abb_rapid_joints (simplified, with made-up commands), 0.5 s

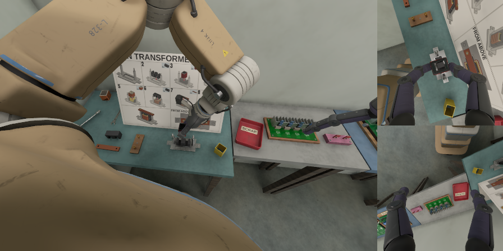R joints 136 15 -117 99 -70 41 81, 378 -165 1227, 0 0 -100, 0 100 0, 126, tips 0 -74 146, 0 74 147. L joints 112 -2 -129 105 -74 22 17, 321 227 1047, -9 45 -89, 98 19 0, 31, tips 0 24 145, 0 -24 146. Torso joints 639. Base. Head 34 55. Camera 77 40 1498, 48 32 -82, 55 -83 0
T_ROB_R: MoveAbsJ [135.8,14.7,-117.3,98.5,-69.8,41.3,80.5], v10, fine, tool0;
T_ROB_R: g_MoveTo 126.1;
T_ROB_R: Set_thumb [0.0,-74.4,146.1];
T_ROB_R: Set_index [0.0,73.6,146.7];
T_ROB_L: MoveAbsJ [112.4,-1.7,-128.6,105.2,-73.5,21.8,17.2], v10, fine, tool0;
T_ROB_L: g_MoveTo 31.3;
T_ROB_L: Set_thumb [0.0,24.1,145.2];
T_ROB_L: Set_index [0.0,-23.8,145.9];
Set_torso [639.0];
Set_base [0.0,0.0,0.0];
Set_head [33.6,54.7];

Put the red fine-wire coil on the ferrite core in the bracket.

T_ROB_R: MoveAbsJ [135.9,14.7,-117.3,98.6,-69.8,41.3,80.6], v10, fine, tool0;
T_ROB_L: MoveAbsJ [104.4,-3.5,-132.4,100.2,-71.0,16.0,17.0], v150, fine, tool0;
T_ROB_L: g_MoveTo 16.6;
T_ROB_L: Set_thumb [0.0,9.4,140.3];
T_ROB_L: Set_index [0.0,-2.9,138.5];
Set_base [0.0,-0.1,0.0];
Set_head [33.5,54.7];
